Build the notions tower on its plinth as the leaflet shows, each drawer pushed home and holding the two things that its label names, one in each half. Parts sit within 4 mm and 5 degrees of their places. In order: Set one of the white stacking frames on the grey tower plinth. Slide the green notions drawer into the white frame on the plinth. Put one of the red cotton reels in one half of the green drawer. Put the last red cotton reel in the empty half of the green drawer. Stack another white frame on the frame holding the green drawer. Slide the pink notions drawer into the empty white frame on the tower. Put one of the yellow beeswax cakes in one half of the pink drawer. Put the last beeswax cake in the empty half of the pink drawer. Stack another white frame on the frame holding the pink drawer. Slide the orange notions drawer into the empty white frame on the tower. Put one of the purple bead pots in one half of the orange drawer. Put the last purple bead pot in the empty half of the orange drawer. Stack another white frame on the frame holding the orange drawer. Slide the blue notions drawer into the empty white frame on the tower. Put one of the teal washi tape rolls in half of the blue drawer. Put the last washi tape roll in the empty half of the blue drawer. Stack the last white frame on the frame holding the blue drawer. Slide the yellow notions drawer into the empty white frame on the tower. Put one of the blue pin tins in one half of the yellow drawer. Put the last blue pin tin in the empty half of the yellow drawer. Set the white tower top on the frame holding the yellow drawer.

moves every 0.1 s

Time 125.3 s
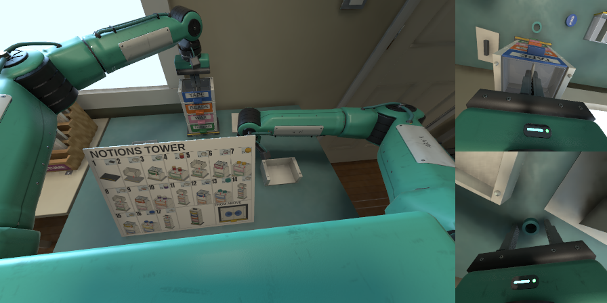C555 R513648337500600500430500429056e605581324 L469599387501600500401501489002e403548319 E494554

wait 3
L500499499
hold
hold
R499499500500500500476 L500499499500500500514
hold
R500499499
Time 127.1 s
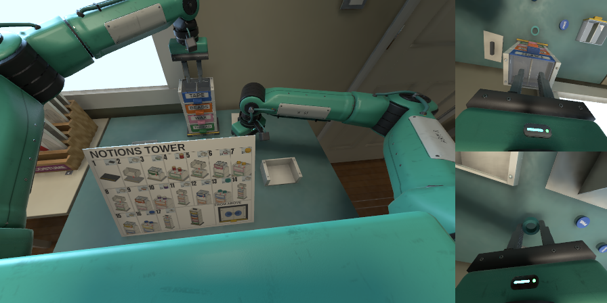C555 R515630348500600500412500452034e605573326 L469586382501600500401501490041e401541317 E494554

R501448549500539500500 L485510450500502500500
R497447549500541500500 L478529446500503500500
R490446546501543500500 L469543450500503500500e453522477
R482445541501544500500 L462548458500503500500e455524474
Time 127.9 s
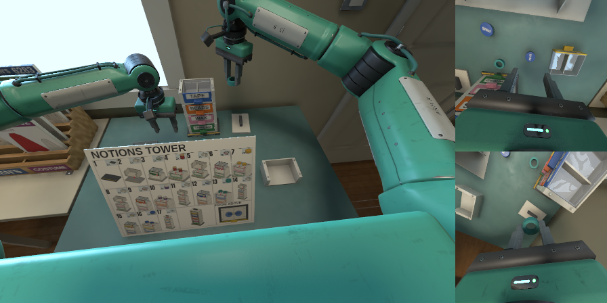C555 R498585383500600499433501574034e577550337 L442615349501600501400501497056e365556295 E494554

R450489508501541500500 L485512493
R454503504501535500500 L494505496
R465508502501526501500
R476508501501517501500
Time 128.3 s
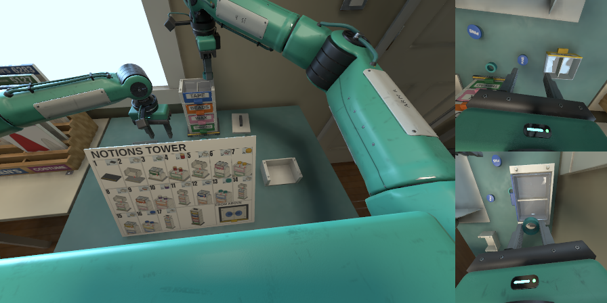C555 R478584386500600499480501598034e557547338 L438619347501600501400501497056e362557292 E494554

R487505500501510500500
R494502499501504500500
R498500499
hold
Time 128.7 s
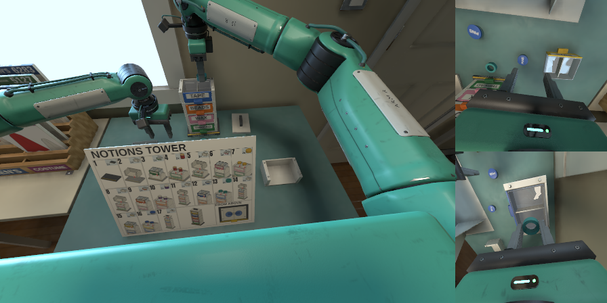C555 R474586386500600500489500599034e552548338 L438619347501600501400501497056e362557292 E494554

hold
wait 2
R502499499
R503499499 L502499500
hold
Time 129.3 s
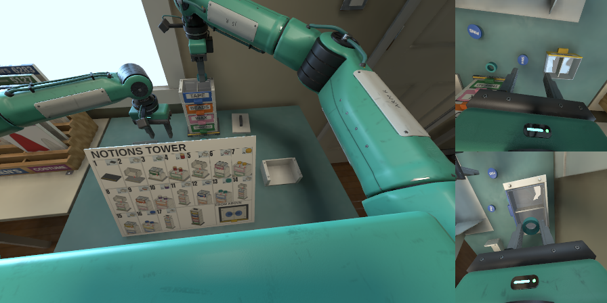C555 R474586386500600500489500599034e553548338 L438619347501600501400501497056e362557292 E494554

hold
hold
R502501499
R502504499
R502509499
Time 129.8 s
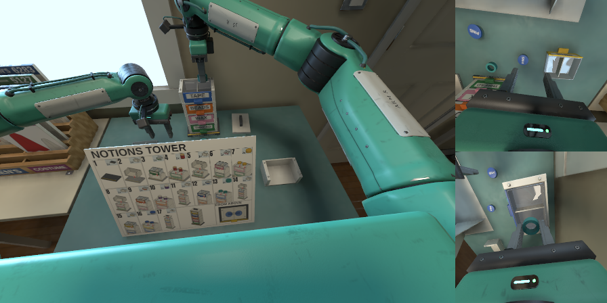C555 R474587386500600500489500599034e553548338 L438619347501600501400501497056e362557292 E494554

R502514499
R502518499
R501519499
R501517499
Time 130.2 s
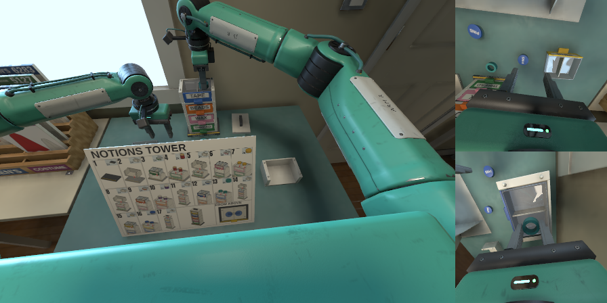C555 R475593386500600500489500599034e554552338 L438619347501600501400501497056e362557292 E494554

R501516499
R501514499
R502510499
R502506499
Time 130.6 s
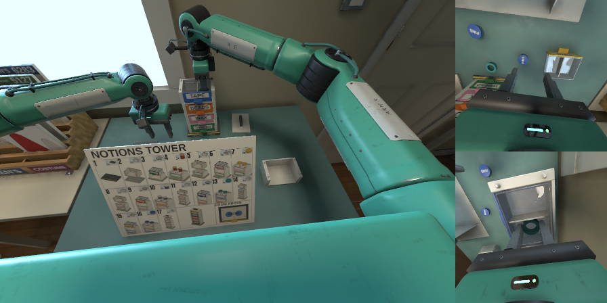C555 R475601386500600500489500599034e555556338 L438619347501600501400501497056e362557292 E494554

R501503499
hold
hold
R501501499500500501506
